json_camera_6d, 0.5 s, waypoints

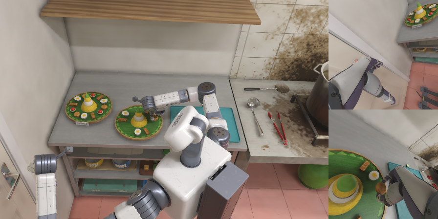R -56 46 1711, -4 73 68, 49 -58 65, 20, tips 15 21 124, 15 69 126, 7 44 66, -10 41 59, -21 41 53. L -493 276 1174, -4 73 68, 72 50 -49, 96, tips 15 12 123, 21 -106 124, 4 -106 125, -13 -107 122, -28 -104 102. Base. Camera 1268, 4 -73 -68
{"right": {"position": [-0.056, 0.046, 1.711], "rotation": [-0.871, -0.363, 0.331, 0.490, -0.580, 0.651], "gripper": 0.020, "thumb": [0.015, 0.021, 0.124], "index": [0.015, 0.069, 0.126], "middle": [0.007, 0.044, 0.066], "ring": [-0.010, 0.041, 0.059], "little": [-0.021, 0.041, 0.053]}, "left": {"position": [-0.493, 0.276, 1.174], "rotation": [0.697, -0.469, 0.543, 0.716, 0.497, -0.490], "gripper": 0.096, "thumb": [0.015, 0.012, 0.123], "index": [0.021, -0.106, 0.124], "middle": [0.004, -0.106, 0.125], "ring": [-0.013, -0.107, 0.122], "little": [-0.028, -0.104, 0.102]}, "base": [0.000, 0.000, 0.000]}

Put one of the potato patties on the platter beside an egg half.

{"right": {"position": [-0.054, 0.064, 1.730], "rotation": [-0.871, -0.363, 0.331, 0.489, -0.580, 0.651], "gripper": 0.006, "thumb": [0.015, 0.028, 0.123], "index": [0.015, 0.063, 0.124], "middle": [0.007, 0.044, 0.066], "ring": [-0.010, 0.041, 0.059], "little": [-0.021, 0.040, 0.054]}, "left": {"position": [-0.493, 0.276, 1.174], "rotation": [0.697, -0.469, 0.543, 0.716, 0.498, -0.489], "gripper": 0.096, "thumb": [0.015, 0.012, 0.123], "index": [0.021, -0.106, 0.124], "middle": [0.004, -0.106, 0.125], "ring": [-0.013, -0.107, 0.122], "little": [-0.028, -0.104, 0.102]}, "base": [0.000, 0.000, 0.000]}
